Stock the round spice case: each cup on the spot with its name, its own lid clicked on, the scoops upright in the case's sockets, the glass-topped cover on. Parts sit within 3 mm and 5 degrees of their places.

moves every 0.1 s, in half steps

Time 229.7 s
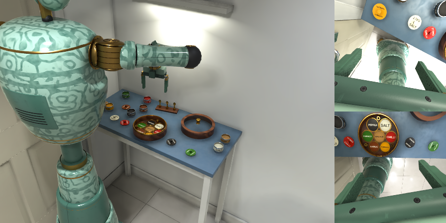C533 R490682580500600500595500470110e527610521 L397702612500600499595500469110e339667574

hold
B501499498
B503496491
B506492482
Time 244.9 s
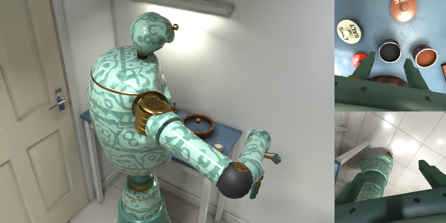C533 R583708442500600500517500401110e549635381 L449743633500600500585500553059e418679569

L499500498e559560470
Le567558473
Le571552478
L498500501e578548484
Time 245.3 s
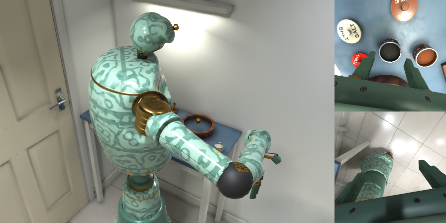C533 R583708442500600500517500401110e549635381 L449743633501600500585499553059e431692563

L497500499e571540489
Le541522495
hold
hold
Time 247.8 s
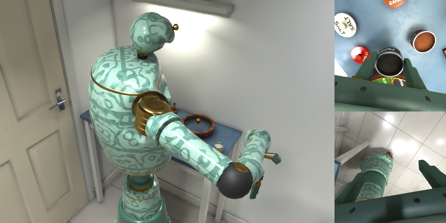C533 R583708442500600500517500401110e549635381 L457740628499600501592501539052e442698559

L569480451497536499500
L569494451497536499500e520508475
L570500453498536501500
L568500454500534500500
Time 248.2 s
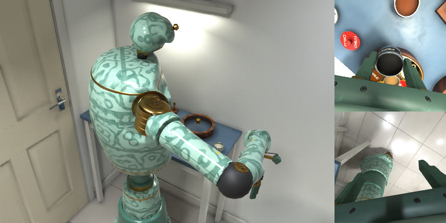C533 R583708442500600500517500401110e549635381 L472737618499600500599501514052e445699554

L559506459499530498500
L546510469499524498500
L525508482
L509502494500504500500
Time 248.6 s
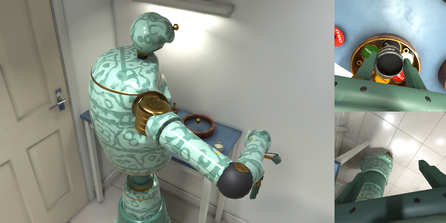C533 R583708442500600500517500401110e549635381 L482739612500600500600501496052e447700551

hold
L500500500
L500502500
L500512500
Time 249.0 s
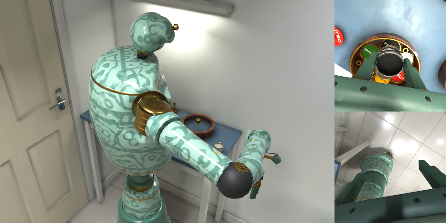C533 R583708442500600500517500401110e549635381 L483739612500600500600500496052e447700551

L503526501
L501540502
L500546500
L500540500
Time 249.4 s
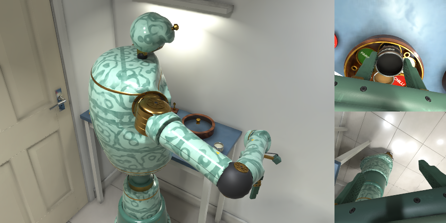C533 R583708442500600500517500401110e549635381 L483747612499600500600501496052e446699550

L500532500
L500524500
L500518500
L498510501
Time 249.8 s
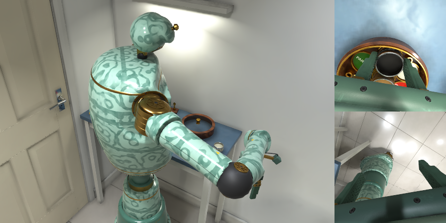C533 R583708442500600500517500401110e549635381 L483753612499600500600501496052e446699550

hold
hold
hold
L499504498500500500510
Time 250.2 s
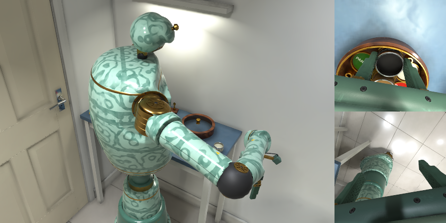C533 R583708442500600500517500401110e549635381 L483753612500600500600500496052e446699550

L499504498500500500507
L498502501
hold
L500484500
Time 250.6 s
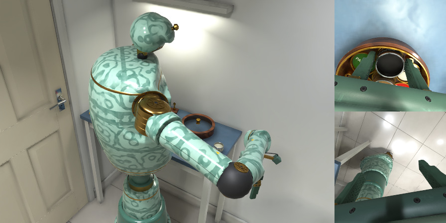C533 R583708442500600500517500401110e549635381 L483753612500600500600500496059e445699550

L500460500500502500500
L496452523502510499500
L488458563504524500500
L482472591504534500500
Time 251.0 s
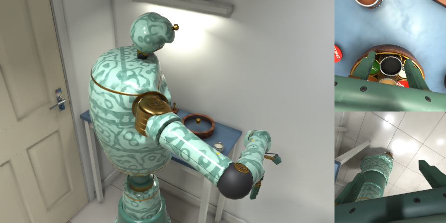C533 R583708442500600500517500401110e549635381 L481744620500600503599500484059e444699555

L481482600506536498500
L481488600507536497500e487484576
L483490597507536497500e492482572
L483492597507536497500e494478571
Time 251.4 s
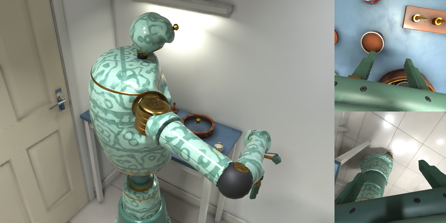C533 R583708442500600500517500401110e548635381 L477742641503600506591500458059e441695573

L483496597507536497500e498476570
L482498602507538495500e502474570
L481500600509536494500
L485504588509532494500
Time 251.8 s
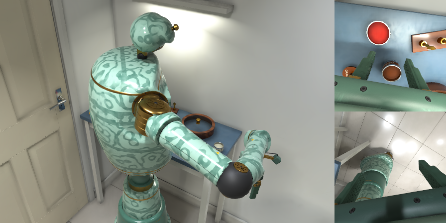C533 R583708442500600500517500401110e548635381 L473742663509599509576499435059e442689589

L488508572507528497500
L491508547504518499500
L495506521
hold
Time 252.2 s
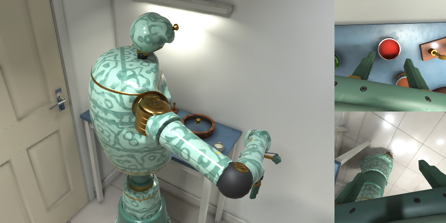C533 R583708442500600500517500401110e548635381 L471744671511599510569499427059e444685597

hold
L499500498502500499500
hold
hold
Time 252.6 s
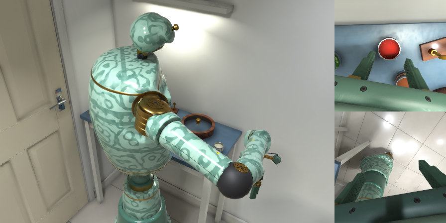C533 R583708442500600500517500401110e549635381 L471744671511599511569500427059e443686596

L510520513500500500507
L517540526
L513546523
L506544509
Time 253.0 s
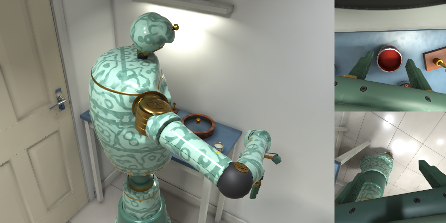C533 R583708442500600500517500401110e548635381 L474752675511599510569499427066e448685600

L501532502
L499518498
L500508500
hold
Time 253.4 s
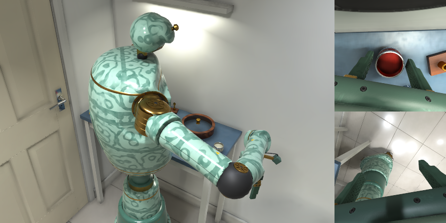C533 R583708442500600500517500401110e548635381 L474756675511599511569500427066e450685601

hold
hold
L499500498500500500479
hold
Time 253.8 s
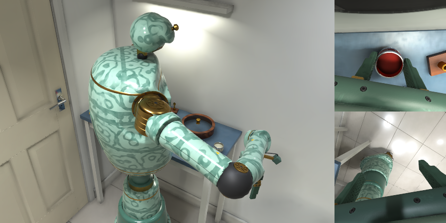C533 R583708442500600500517500401110e548635381 L474756675511599511569500427053e450685601

hold
hold
L499496498
L500476494500502500490
L503452486500508500500
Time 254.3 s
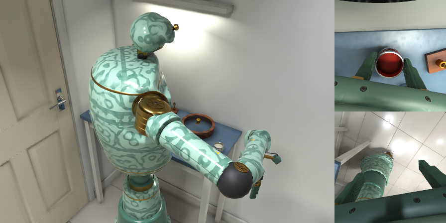C533 R583708442500600500517500401110e549635381 L474752674511599511568500426052e449685600

L511438461500518500500
L515436436500528500500
L520446421498534501500e461512451
L523460416498536501500e466510453
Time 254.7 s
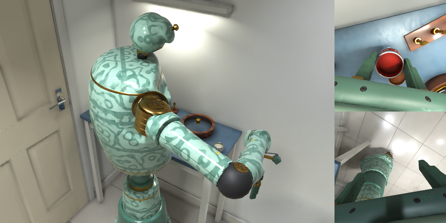C533 R583708442500600500517500401110e549635381 L478740660513599509551501414052e441687592

L522474414497536499500e467506455
L522484414497538499500e470502456
L523492411498538501500e472502457
L521496412498538501500e475502458
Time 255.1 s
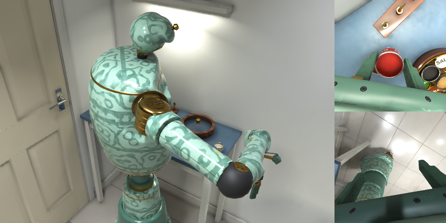C533 R583708442500600500517500401110e549635381 L483737642514599505526501403052e434688582

L521498412497538499500e477502458
L522500414497536499500e479502459
L522500414498536501500e482500460
L523500411498538501500e483500462
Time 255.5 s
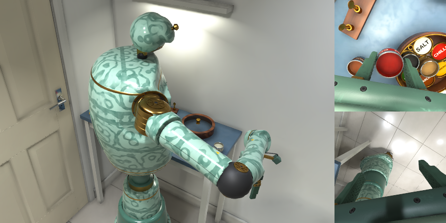C533 R583708442500600500517500401110e549635381 L487737623515599500499500400052e430689572

L523500411498538501500e485498463
L521502412498538501500e486498465
L521500412499538498500e488498464
L522500414499536498500e491500467
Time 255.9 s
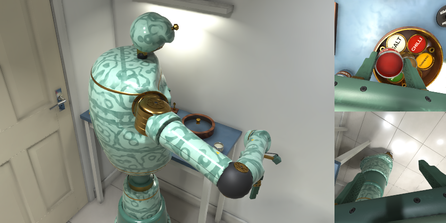C533 R583708442500600500517500401110e549635381 L492737605515599496472500404052e427688564

L521502412498536501500e494500468
L519504417498536501500e497500471
L516508427498532501500
L513510441500524500500
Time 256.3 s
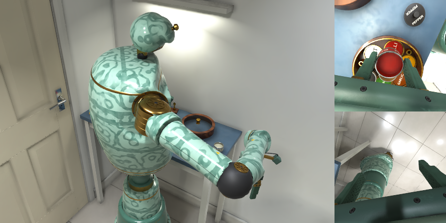C533 R583708442500600500517500401110e549635381 L496738588513599492449500414052e426689558

L508508467500514500500
hold
hold
hold
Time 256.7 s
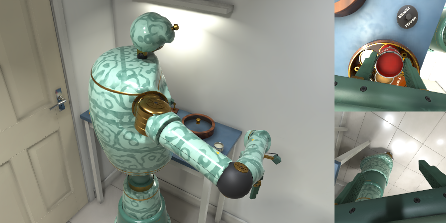C533 R583708442500600500517500401110e549635381 L497739585513599492446500416052e426689556

hold
L496512501
L494526500
L494538500e503502481
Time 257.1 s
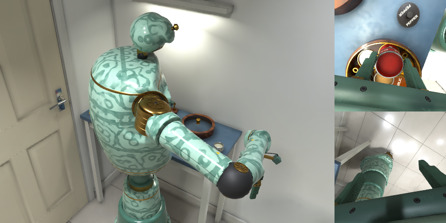C533 R583708442500600500517500401110e549635381 L496743585513599491446500416052e426688555

L496546501e508504482
L498540501e506504489
L500532500e504504494
L500524500e505504496
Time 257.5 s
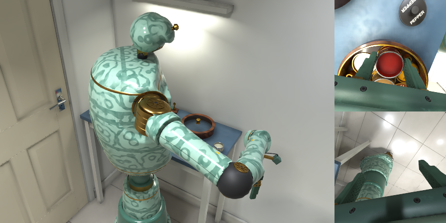C533 R583708442500600500517500401110e549635381 L496751585513599492446500416052e428689553

L500520500
L500510500
hold
hold
L500502500500500500510
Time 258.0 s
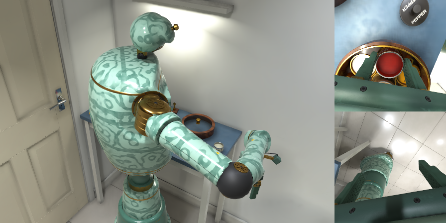C533 R583708442500600500517500401110e549635381 L496753585513599492446500416052e428690553

L500502500500500500507
hold
L500500500
L498496501
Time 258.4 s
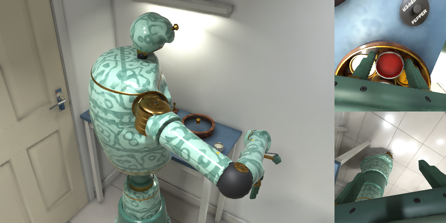C533 R583708442500600500517500401110e549635381 L496753585513599491446500416059e428690553

L498474501
L497452508500496500500
L482454542501484502500
L464466579502474506500e494494533
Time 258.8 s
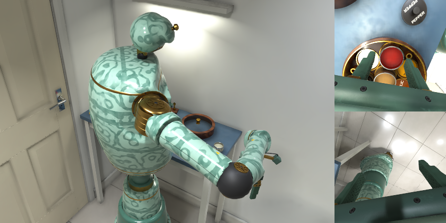C533 R583708442500600500517500401110e549635381 L495746589513599493450500413059e426688555

L455478599503468507500e497496542
L453486605503466507500e498494548
L455492604503468507500e500494549
L453492605503466507500e504494552
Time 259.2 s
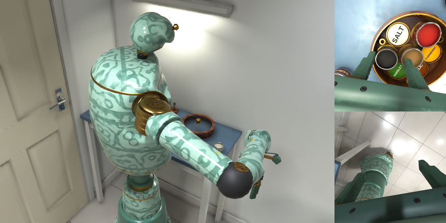C533 R583708442500600500517500401110e548635381 L485742611509600497472499404059e426687565

L453496605503466507500e506494553
L453498605503466507500e511494554
L453500605501466508500e516494556
L455504598501468508500e520494555
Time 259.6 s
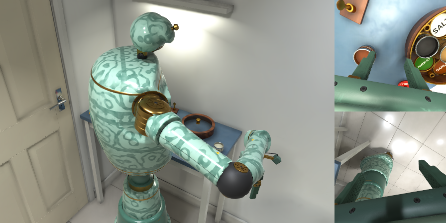C533 R583708442500600500517500401110e548635381 L474742633503600499498499400059e428686577

L463508579502474506500e520494544
L472508559501482504500e517496532
L485506532501490504500
hold
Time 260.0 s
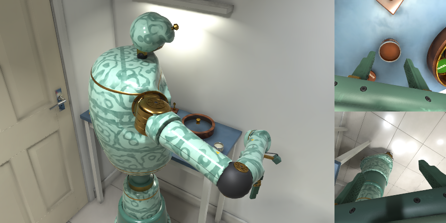C533 R583708442500600500517500401110e548635381 L468744646500600499513499401059e431685585

hold
hold
hold
hold
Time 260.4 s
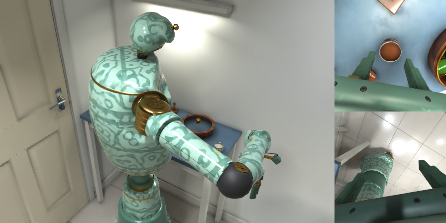C533 R583708442500600500517500401110e549635381 L468744646500600500513500401059e431685585

L496520500500500500507
L490538497
L492544497
L496542500
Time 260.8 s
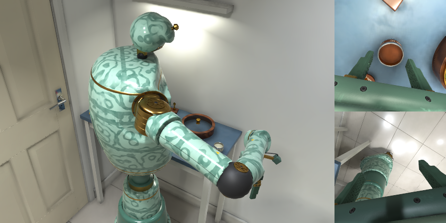C533 R583708442500600500517500401110e549635381 L467751646500600499513499401066e433687584

L498532501
L500520500
hold
hold
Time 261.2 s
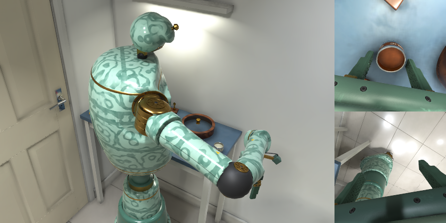C533 R583708442500600500517500401110e548635381 L467755646500600499513500401066e434688583

hold
L500500500500500500479
hold
hold
hold
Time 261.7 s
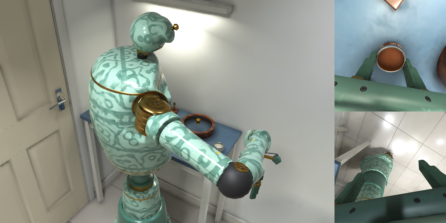C533 R583708442500600500517500401110e549635381 L467755646500600500513500401053e434688583

L499486496
L499466492500498500500
L499446475500496500490
L499436449500492500500e466492464
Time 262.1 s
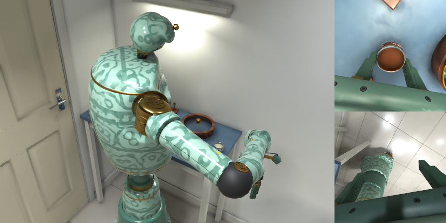C533 R583708442500600500517500401110e549635381 L467749644500600500514500401052e431686582

L498438425500486500500e462494446
L499450410497484499500e460490438
L500462401497484499500e463488433
L500474397498484501500e470490424
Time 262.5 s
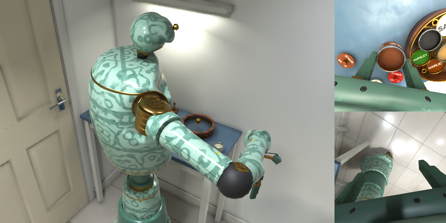C533 R583708442500600500517500401110e549635381 L467737626500600501525501403052e423684568

L498484393498482501500e477492415
L498492391497482499500e485492407
L498500391497482499500e493492400
L498506393498482501500e503488393
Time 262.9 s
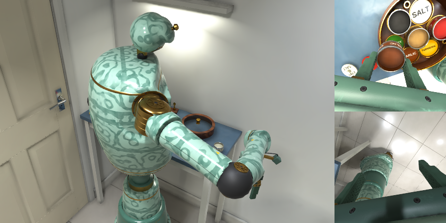C533 R583708442500600500517500401110e549635381 L467735603500600500537500407052e420683548

L500512408498484501500e505484405
L500518429500488500500e496476435
L500518457e489478468
L500508483499498498500
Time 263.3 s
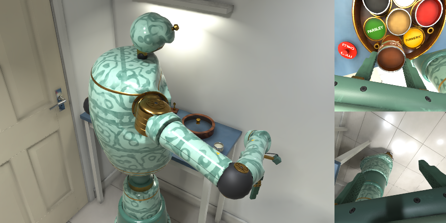C533 R583708442500600500517500401110e549635381 L467738587499600501545501411052e419678533

hold
hold
hold
L500512500
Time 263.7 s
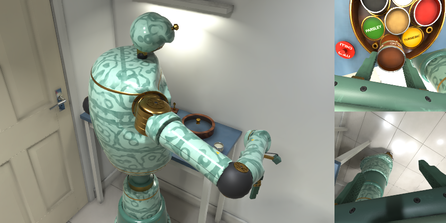C533 R583708442500600500517500401110e549635381 L467739587500600500546500411052e419678533

L500528500e494498511
L500540500e488496520
L498546501e495500515
L498542501500500500500
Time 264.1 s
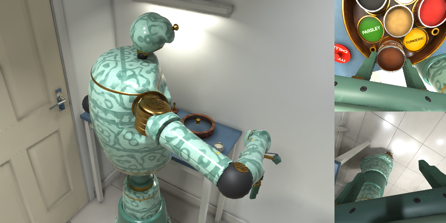C533 R583708442500600500517500401110e548635381 L467747587500600500546500411052e418678535

L500532500
L500524500
L500518500
L500510500
